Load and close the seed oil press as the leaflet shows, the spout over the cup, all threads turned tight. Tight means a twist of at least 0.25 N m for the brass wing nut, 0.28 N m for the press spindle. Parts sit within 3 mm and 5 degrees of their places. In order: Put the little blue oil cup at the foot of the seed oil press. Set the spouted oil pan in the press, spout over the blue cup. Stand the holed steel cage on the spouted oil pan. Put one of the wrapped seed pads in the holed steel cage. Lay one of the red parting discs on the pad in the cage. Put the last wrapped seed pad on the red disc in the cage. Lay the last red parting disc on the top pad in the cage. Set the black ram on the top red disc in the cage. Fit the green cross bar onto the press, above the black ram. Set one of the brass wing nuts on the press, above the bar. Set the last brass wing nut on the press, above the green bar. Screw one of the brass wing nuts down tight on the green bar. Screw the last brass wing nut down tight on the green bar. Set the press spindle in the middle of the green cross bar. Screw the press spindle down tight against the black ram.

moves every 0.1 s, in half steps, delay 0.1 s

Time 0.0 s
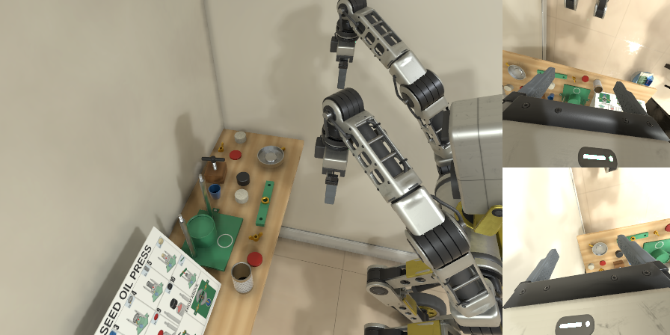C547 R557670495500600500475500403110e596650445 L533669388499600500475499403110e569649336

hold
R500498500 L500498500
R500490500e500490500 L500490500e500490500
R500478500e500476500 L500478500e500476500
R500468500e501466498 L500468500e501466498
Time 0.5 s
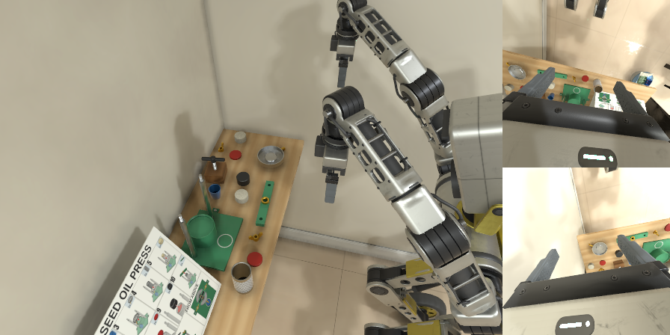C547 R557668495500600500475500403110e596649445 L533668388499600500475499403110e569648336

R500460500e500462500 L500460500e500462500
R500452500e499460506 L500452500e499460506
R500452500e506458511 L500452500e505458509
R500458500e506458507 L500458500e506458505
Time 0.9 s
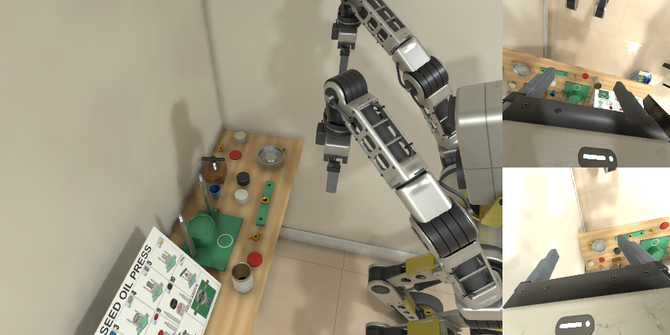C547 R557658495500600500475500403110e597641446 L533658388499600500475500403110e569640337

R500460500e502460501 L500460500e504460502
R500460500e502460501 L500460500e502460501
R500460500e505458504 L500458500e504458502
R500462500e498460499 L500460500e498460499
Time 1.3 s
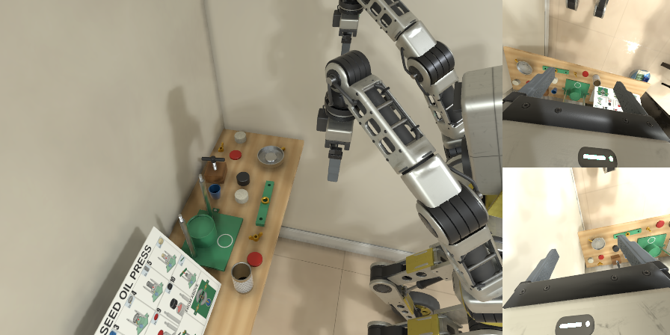C547 R557649495500600500475500403110e597632447 L533649388499600500475500403110e570631338

R500460500e498460499 L500460500e498460499
R500458500e503458503 L498460499e502458501
R500460500e498460499 L500462500e498460499
R500462500e499460497 L502462501e498460499
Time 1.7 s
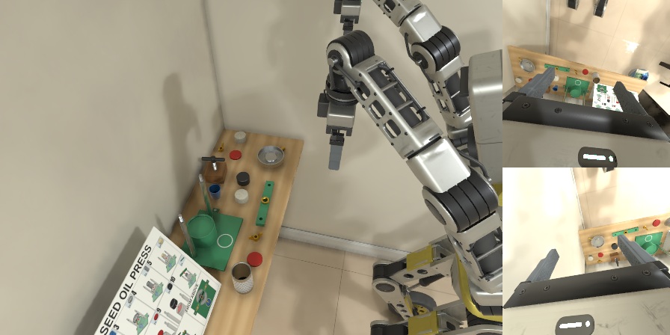C547 R557640495500600500475500403110e598622447 L533640388499600500475499403110e570622338

R500460500e500460500 L500460500e502460501
R500460500e500460500 L500458500e500460500
R500462500e496460498 L500460500e496460498
R500460500e496460498 L500462500e496460498
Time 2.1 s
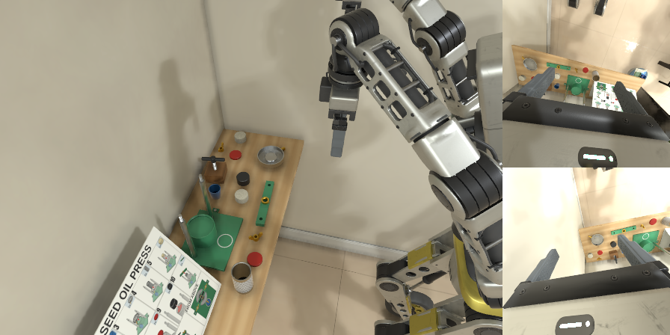C547 R557631495500600500475500403110e598614447 L533631388499600500475500403110e570613338

R500458500e502458501 L500460500e500458500
R500460500e500460500 L500460500e500460500
R500460500e500460500 L500460500e500460500
R500464500e493464492 L500464500e494462495
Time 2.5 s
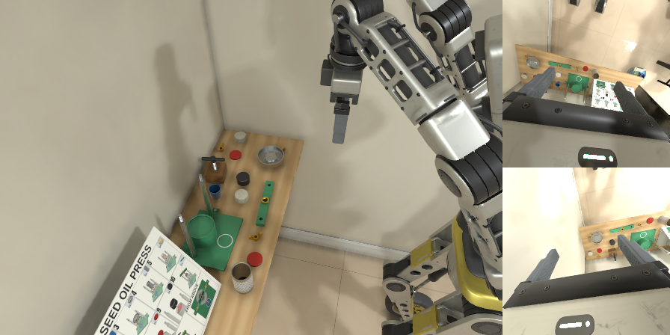C547 R557622495500600500475500403110e597604447 L533622388499600500475499403110e570604338

R500474500e493462486 L500472500e492462488
R498484499e498474490 L498484499e497474492
hold
hold
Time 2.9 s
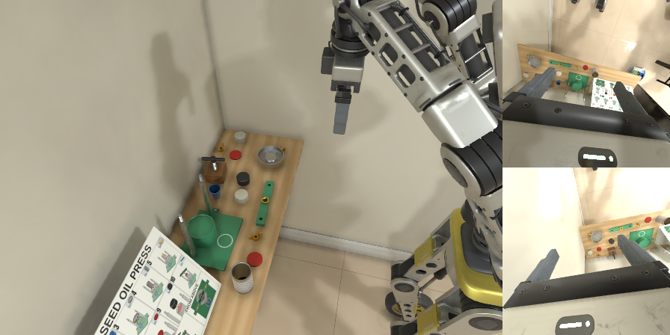C547 R557617495500600500475500403110e596597445 L533617388499600500475500403110e569596336

hold
hold
B500500501
B500500507
B500500518
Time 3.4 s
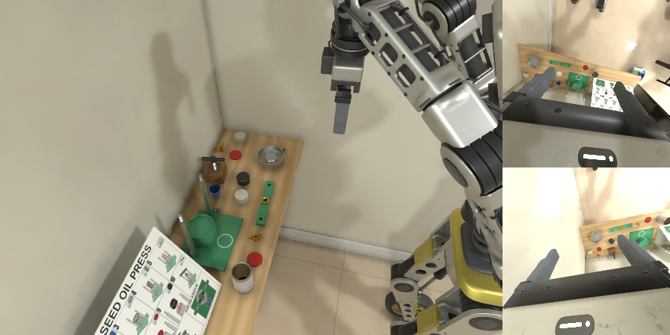C547 R557617495500600500475500403110e596597445 L533617388499600500475499403110e569596336

B500500531
B500500542
R499500497 B500500552
R499500497 L501500498 B500500560
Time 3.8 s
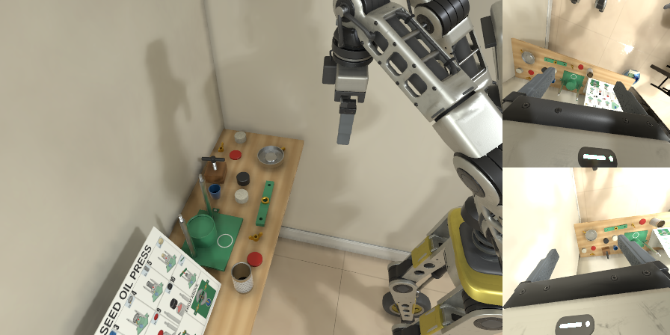C547 R547617488500600500483500401110e591597442 L532617380499600499484499401110e573596331

B500500567
R499498497 B500500572
L501498498 B500500574
B500500575
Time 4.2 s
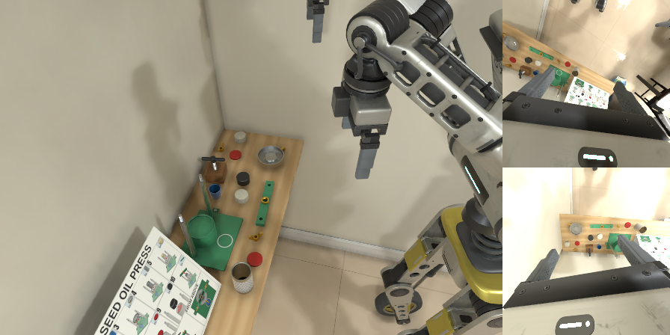C547 R526617467500600500504500400110e579597431 L534617359500600499504500400110e584596319

B500500574
R500500500 L500500500 B500500571
B500500565
B500500558
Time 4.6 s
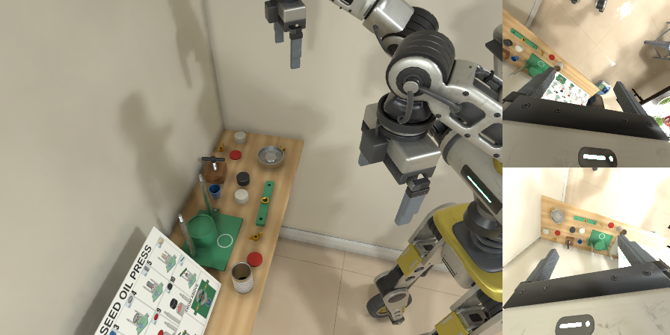C547 R509617441500600500526500404110e568597418 L541617337500600500527500404110e598596310

B500500549
R501500503 B500500539
L499500502 B500500527
B500500515
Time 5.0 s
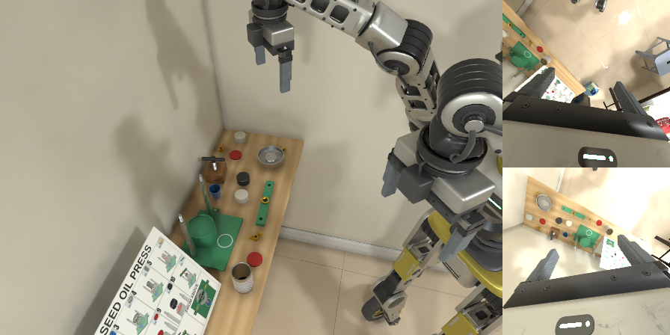C547 R500617420500600500541500409110e562597407 L548617323500600499541500409110e609596305

R500500504 L498500504
hold
hold
hold
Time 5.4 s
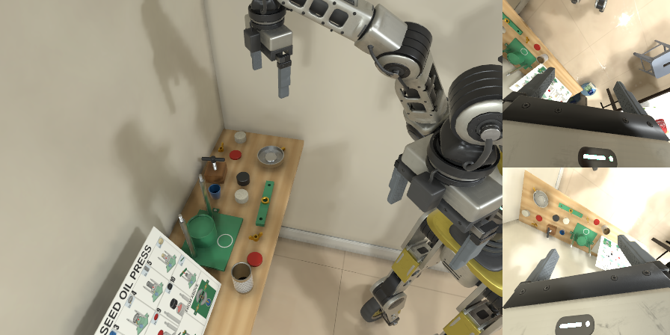C547 R499617418500600500543500410110e562597405 L550617321500600499544500410110e611596305

hold
hold
R499500502
R499502506
R498504510503498499500
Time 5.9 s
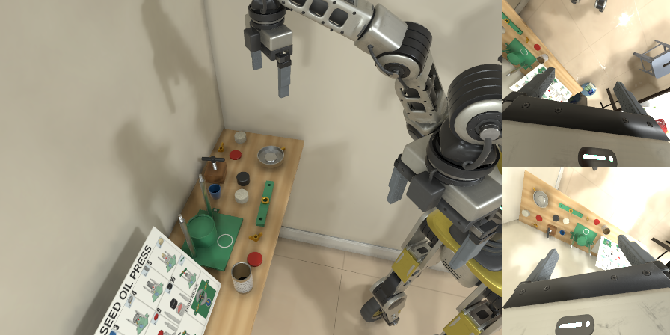C547 R499617418500600500543500410110e562597405 L550617321500600499544499410110e611596305

R498504514504496500500
R497504521504496500500e493506497
R497504525505494498500e491508496
R497506527508492497500e490506498
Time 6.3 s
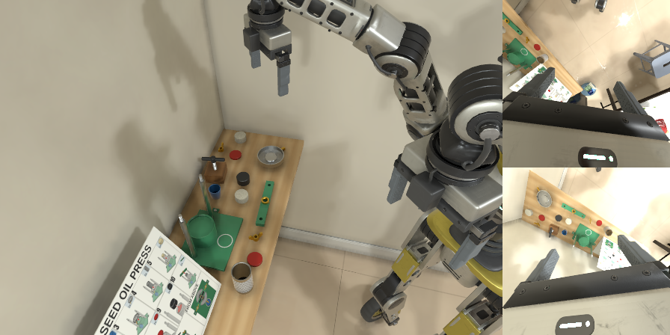C547 R499618421500600502545502411110e561598405 L550617321500600499544500410110e611596305

R497508531510492498500e490506498
R499508537510492498500e488508497
R501506542510492498500e488510497
R501506547511490496500e486510496
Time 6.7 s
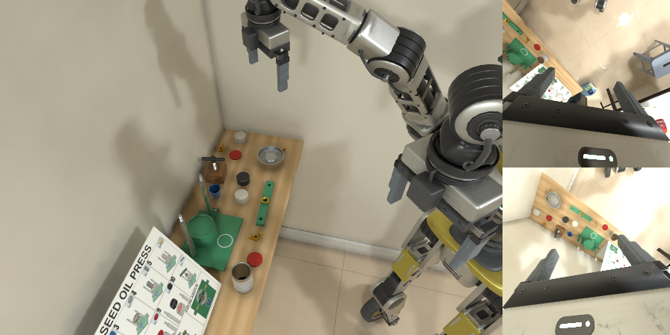C547 R498620428502600509551507414110e558599405 L550617321500600499544500410110e611596305

R503506547513488495500e484510497
R504504550514486493500e484512497
R507500552515486491500e482514496
R509498552515484491500e483514494
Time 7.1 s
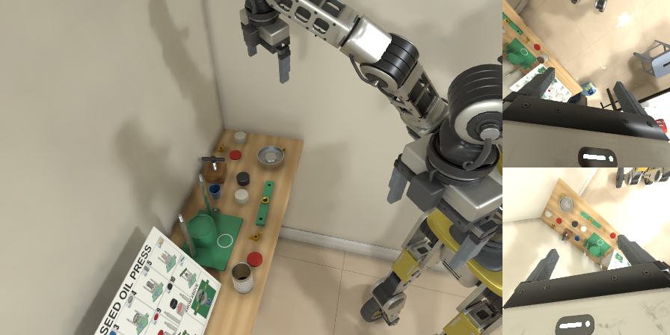C547 R499621439504598518559512420110e555602404 L550617321500600499544499410110e611596305

R511496553516482490500e483516494
R514494552518480489500e480518495
R515490550517480486500e480520495
R515486549518478484500e477520496
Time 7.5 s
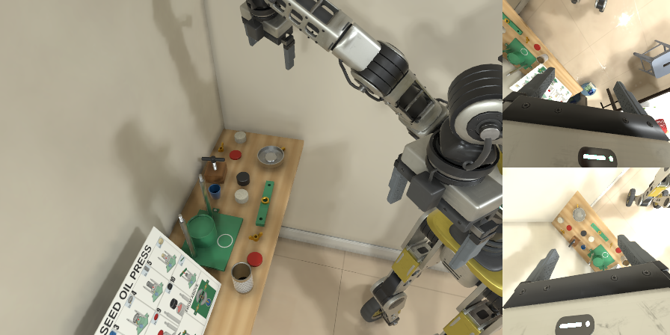C547 R502620451509595531570516431110e551605403 L550617321500600499544500410110e611596305

R516484547517476481500e477524496
R518482543518474480500e478524495
R518480539516472479500e478524495
R517476534517472477500e478526495
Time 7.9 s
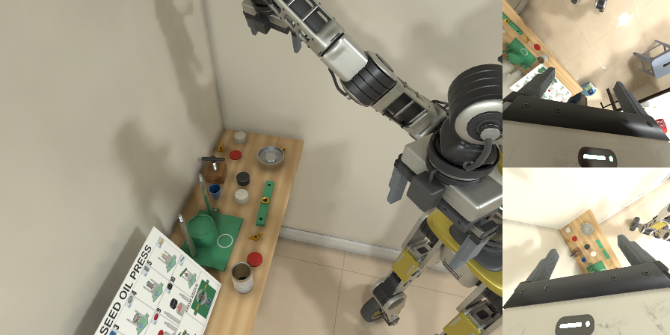C547 R506616461514588545584514447110e546610403 L550617321500600499544500410110e611596305

R515472529519470473500e476528496
R513468524518468469500e476530496
R514464517520468465500e476532496
R514460513521468463500e477534496
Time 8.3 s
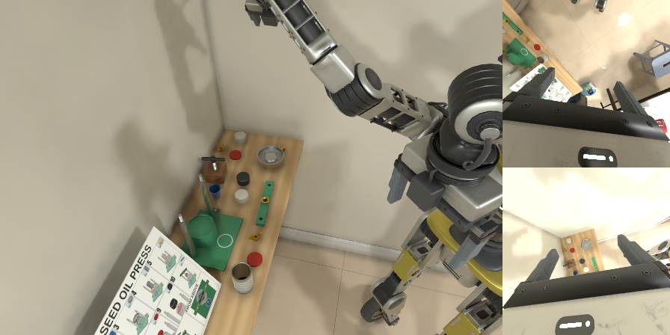C547 R509610467519578560595501469110e541616402 L550617321500600499544499410110e611596305

R513456506521470459500e479534497
R511454496521470454500e477536496
R509452489522472451500e478540495
R508450482524476447500e479542497
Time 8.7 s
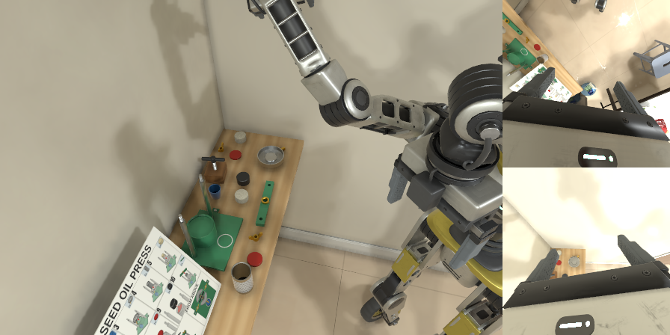C547 R512600468524560576596474490110e536623401 L550617321500600499544499410110e611596305

R509446475526480444500e478544501
R513442471529488441500e475548506
R521438468533500441500e474550514
R529434465539514443500e472556527
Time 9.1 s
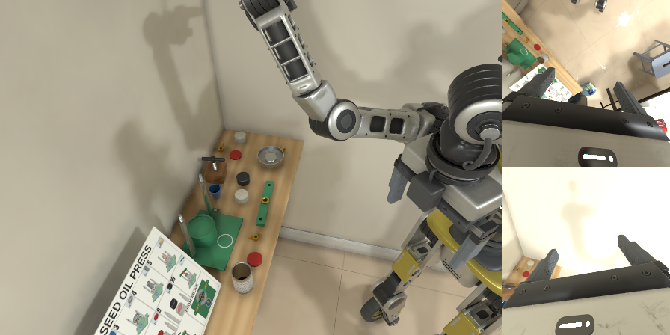C547 R514588463532531589578437494110e532633401 L550617321500600499544499410110e611596305

R537430457547530449500e471562544
R546428442556546455500e472562557
R552430414564560461500e476564573
R558442372571574469500e483564587
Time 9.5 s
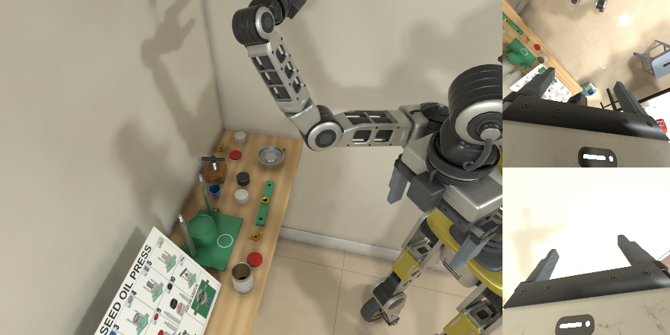C547 R522573453555483582542421456110e526646410 L550617321500600499544500410110e611596305

R558470333575588479500
R553504324570590492500
R545528342557582506500e503528571
R537542365545574516500e507516553 Le499502502
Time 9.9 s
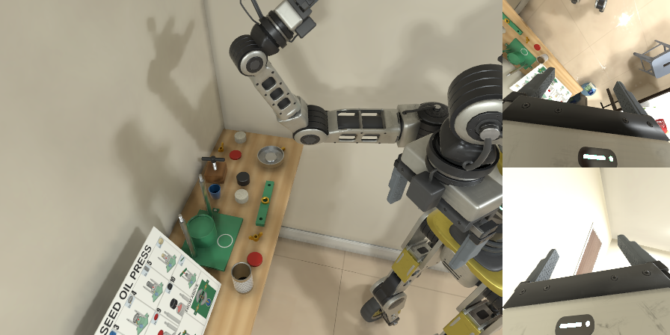C547 R534566420580443517487455412110e524659429 L550617321500600499544500410110e611596305

R527550383537570521500e507510543
R514554397532566526500e509506539
R503556407529564528500e509500535
R493560413525562531500e508494532
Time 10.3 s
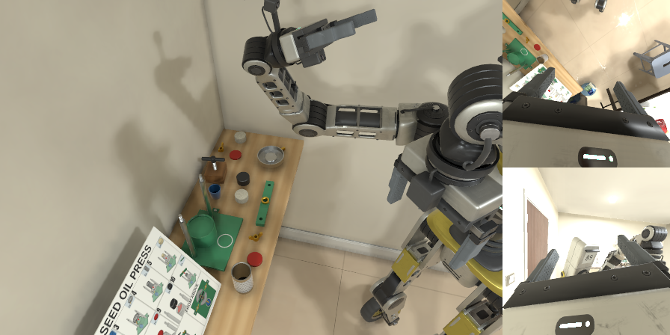C547 R539577393580458458445475420110e525662439 L550617321500600499544499410110e611596305

R486564419526560534500e507494527
R483570420527556538500e506488525
R490580414531548547500e506478520
R509594412537534554500e503464508
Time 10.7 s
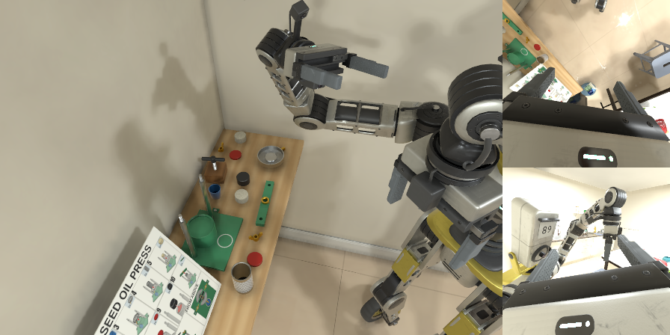C547 R536592374559489420421471446110e527661445 L550617321500600499544500410110e611596305

R529598421541516554500e501460498
R541594438540500547500e501452492
R545588454539492540500e502452490
R541584468537490534500e503454488
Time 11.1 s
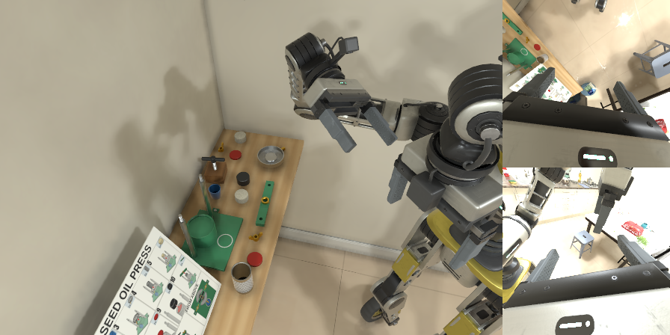C547 R541613356542533416428456446110e527653445 L550617321500600499544500410110e611596305

R536582479536490532500e504454486
R529580489537490530500e505460489
R521576496536490527500e507460490
R514572504532490526500e510460493
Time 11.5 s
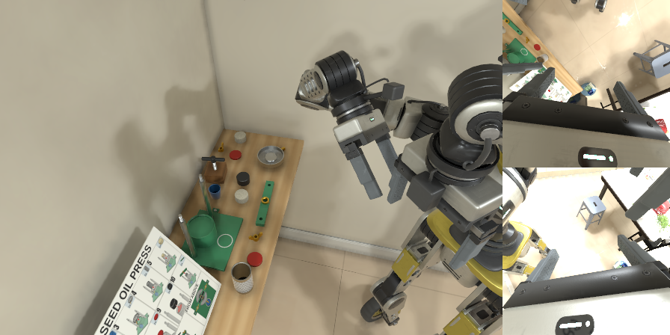C547 R549632351536565433444458429110e528643442 L550617321500600499544499410110e611596305

R508568510531492525500e510464493
R504562515531494523500e510466493
R500556520530494520500e511466494
R496552523529494519500e511470496
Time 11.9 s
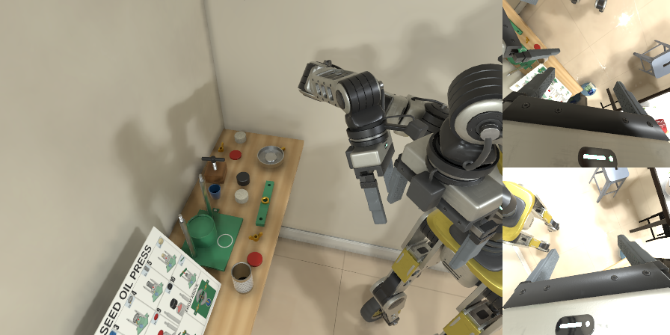C547 R551647353525585454455468416110e530635441 L550617321500600499544499410110e611596305

R496546524527494519500e511472496
R493540525525496518500e512472499
R492536527522496514500e512476499
R490530526521496512500e511478500
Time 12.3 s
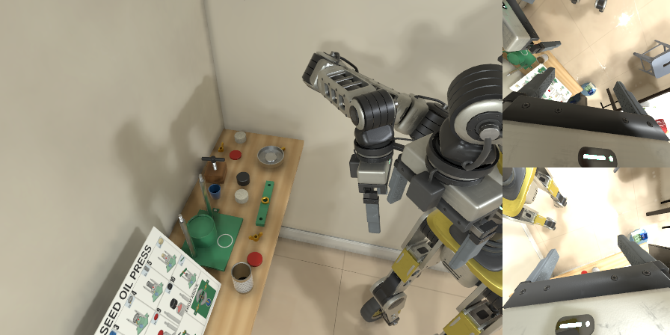C547 R550658358514595474463481409110e533629440 L550617321500600499544499410110e611596305

R490526526519498511500e510480498
R491522525517498510500e509482500
R490518522516498509500e509484500
R492514518514500508500e509486500
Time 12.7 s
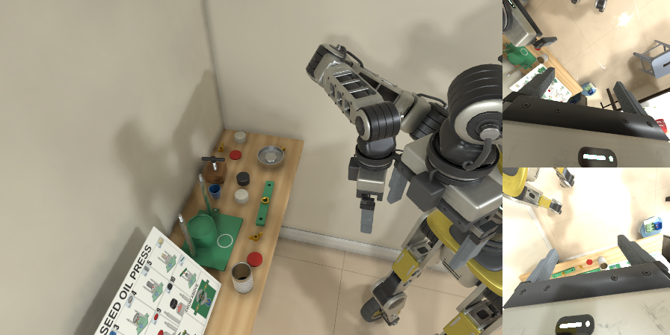C547 R548664364506599489466492406110e535624440 L550617321500600499544499410110e611596305

R494512517510500507500e506490501
R495510515509500504500e504492502
R495508511507500503500e504492500
R497504507505498502500
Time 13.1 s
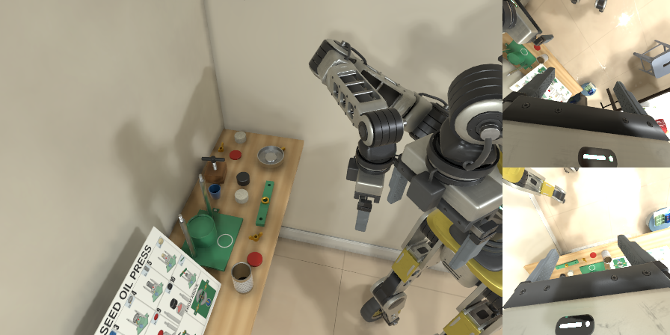C547 R546667368501600498466498406110e536622440 L550617321500600499544499410110e611596305

R498502504
hold
hold
hold
B502500498
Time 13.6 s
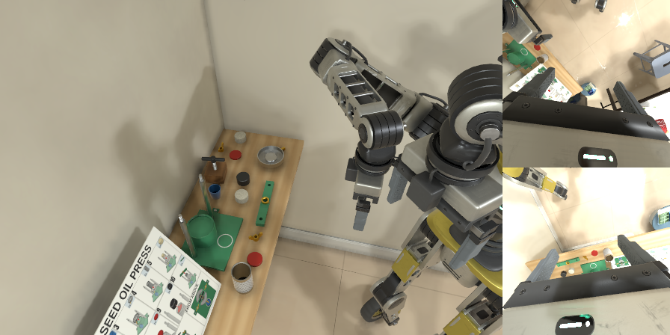C547 R546667369500600500467500406110e537621440 L550617321500600499544499410110e611596305

B509500490
B519500478
R496502500 L494502499 B530499466
R495502502500502500500 B540498455
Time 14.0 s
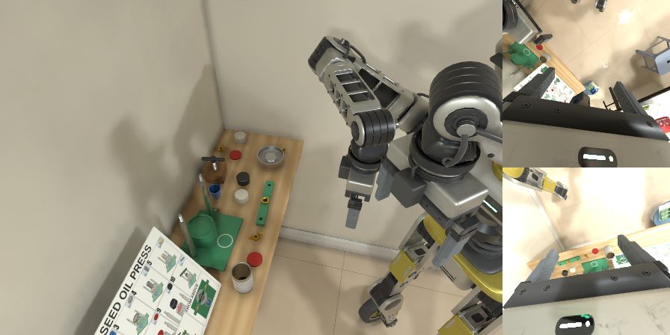C547 R541667371500600500463500407110e535621441 L543617322499600499539500408110e605596304

B548498446
L497502503 B555497439
B560496433
B563496428
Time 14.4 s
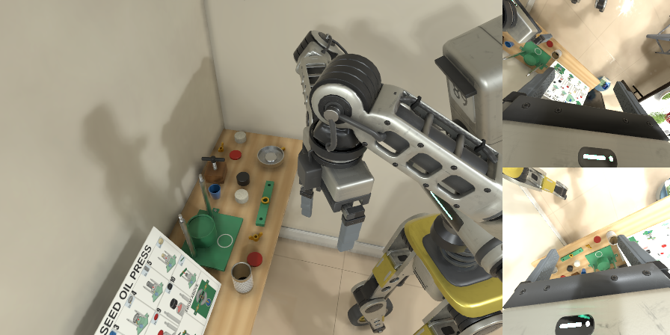C547 R520667379500600500447500415110e528621449 L513617331499600499523500403110e574596302

B565496426
B565495426
B563495428
B560496432
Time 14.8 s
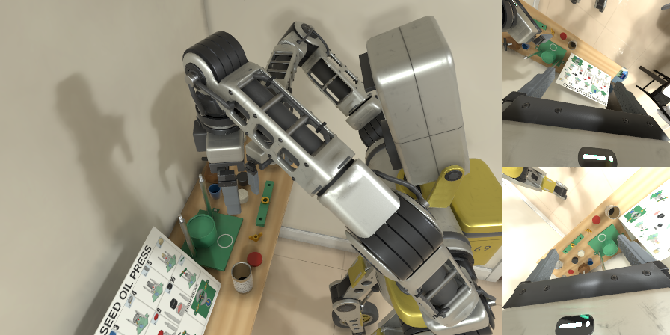C547 R496667395500600500429500430110e519621462 L478617350500600500500500400110e531596308

B555497438
B548497446
L503498499 B540498455
B531499465
